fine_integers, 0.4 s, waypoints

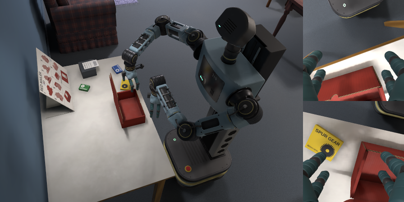R 415 -334 746, 0 0 -100, -21 98 0, 89, tips 19 -53 131, 19 53 131, -19 53 131, -19 -53 131. L 326 -134 721, 0 0 -100, 38 92 1, 102, tips 18 59 131, 19 -59 131, -19 -59 131, -19 59 131. Base. Camera 679 622 1839, -25 -57 -79, -94 34 5
41530,-33437,74618,3362,-31216,-14,8901,1878,-5264,13089,1857,5257,13133,-1857,5276,13092,-1857,-5251,13120,32600,-13368,72110,6154,30774,72,10217,1833,5922,13131,1857,-5916,13110,-1857,-5885,13129,-1857,5935,13105,0,0,0

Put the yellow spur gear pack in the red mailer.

41524,-33362,78885,3354,-31217,-14,8952,1874,-5288,13085,1857,5289,13117,-1857,5337,13076,-1857,-5285,13105,32510,-13386,76430,6173,30809,34,10225,1840,5899,13125,1857,-5927,13126,-1857,-5926,13118,-1857,5979,13093,1,1,-1
